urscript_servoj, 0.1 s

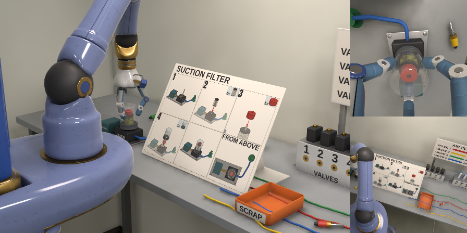R joints -12 40 33 103 -29 46 -87, 436 278 917, -1 0 -100, -83 56 1, 46, tips 0 -31 146, 27 16 146, -27 16 146. Torso joints 575. Base. Camera -554 -1049 1448, 64 71 -31, 74 -67 -1
servoj([-0.2026, 0.7043, 0.5754, 1.7926, -0.5047, 0.8025, -1.5180])
rq_move(172)
set_thumb([0.000, -0.031, 0.146])
set_index([0.027, 0.016, 0.146])
set_middle([-0.027, 0.016, 0.146])
set_torso([0.575])
set_base([0.000, 0.000, 0.0000])

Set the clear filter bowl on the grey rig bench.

servoj([-0.1266, 0.7353, 0.6862, 1.7936, -0.6039, 0.8428, -1.9132])
rq_move(199)
set_thumb([0.000, 0.000, 0.130])
set_index([-0.008, -0.008, 0.122])
set_middle([0.010, -0.005, 0.123])
set_base([0.000, 0.000, -0.0001])
